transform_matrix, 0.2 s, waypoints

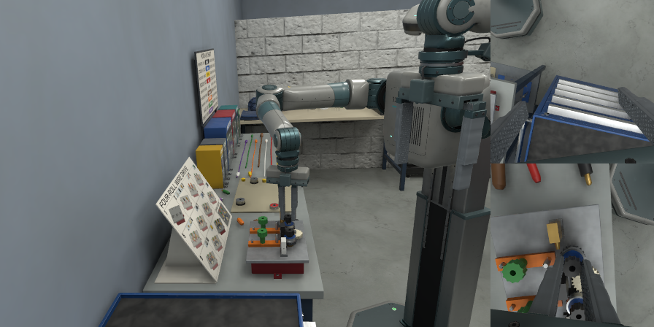R 567 2 132, 0 0 -100, -80 60 0, 24. L 510 492 449, 0 0 -100, 0 100 0, 128. Base. Camera 994 969 684, -27 -91 -33, -95 30 -5
right matrix: -0.600 -0.800 0.002 0.567 -0.800 0.600 -0.002 0.002 0.000 -0.003 -1.000 0.132; gripper: 0.024
left matrix: -1.000 0.000 -0.002 0.510 0.000 1.000 -0.002 0.492 0.002 -0.002 -1.000 0.449; gripper: 0.128
base: 0.000 0.000 0.000

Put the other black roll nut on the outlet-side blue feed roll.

right matrix: -0.600 -0.800 0.003 0.567 -0.800 0.600 -0.002 0.002 0.000 -0.003 -1.000 0.130; gripper: 0.000
left matrix: -1.000 -0.001 -0.001 0.510 -0.001 1.000 -0.001 0.492 0.001 -0.001 -1.000 0.449
